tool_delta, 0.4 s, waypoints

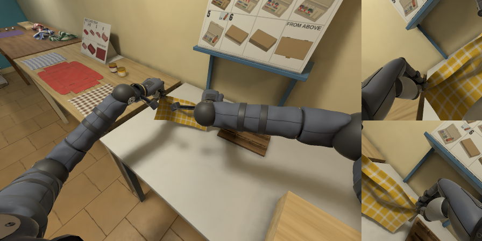R 111 410 503, 16 89 44, 21 -46 86, 0, tips 14 39 124, 20 50 125, 3 49 125, -13 47 122, -28 49 109. L -82 410 585, 21 86 47, -48 51 -71, 0, tips 11 -46 122, 21 -45 124, 2 -50 126, -12 -47 121, -28 -49 109. Base. Head 15 44. Camera 567, 0 69 72, 100 0 0

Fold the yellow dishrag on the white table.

R500501502496499499500t504529486i499482491m502493496r500500500l501501500 L500500503522495509500t507480490i498512494m503508494l500499500 B500500500 E499500
